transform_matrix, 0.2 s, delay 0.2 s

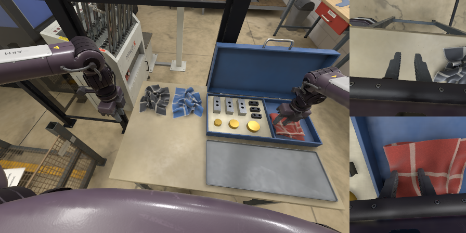R 572 -471 28, 0 0 -100, 0 -100 0, 35. L 445 282 141, 0 0 -100, 100 -1 0, 24. Base. Head 7 56. Camera 127 9 647, 56 7 -83, 12 -99 0
right matrix: 1.000 -0.003 -0.001 0.572 -0.003 -1.000 -0.001 -0.471 -0.001 0.001 -1.000 0.028; gripper: 0.035
left matrix: 0.005 1.000 -0.005 0.445 1.000 -0.005 0.002 0.282 0.002 -0.005 -1.000 0.141; gripper: 0.024
base: 0.000 0.000 0.000
head: 0.121 0.969

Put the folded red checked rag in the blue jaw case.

right matrix: 1.000 0.007 -0.002 0.571 0.007 -1.000 0.003 -0.467 -0.002 -0.003 -1.000 0.063
left matrix: 0.005 1.000 -0.005 0.445 1.000 -0.005 0.001 0.282 0.001 -0.005 -1.000 0.141
base: 0.000 0.000 0.001
